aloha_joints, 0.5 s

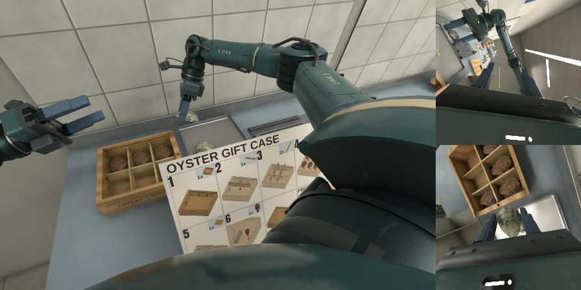R joints 82 47 -88 57 -67 81 -50, 568 -326 167, -1 43 -90, 83 -51 -25, 50. L joints 61 14 -59 62 -29 64 -26, 518 -89 329, -23 -96 15, -42 24 88, 56. Torso joints 497. Base. Head -42 46. Camera 89 -54 576, 52 -47 -72, -67 -74 0
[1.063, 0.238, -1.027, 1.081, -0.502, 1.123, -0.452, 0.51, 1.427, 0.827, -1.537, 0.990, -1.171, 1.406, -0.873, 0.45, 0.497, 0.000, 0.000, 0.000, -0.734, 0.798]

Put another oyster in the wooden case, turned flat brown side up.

[1.064, 0.234, -1.027, 1.073, -0.501, 1.129, -0.454, 0.51, 1.290, 1.082, -1.300, 1.429, -0.706, 1.125, -0.453, 0.36, 0.497, 0.000, 0.000, 0.000, -0.734, 0.798]
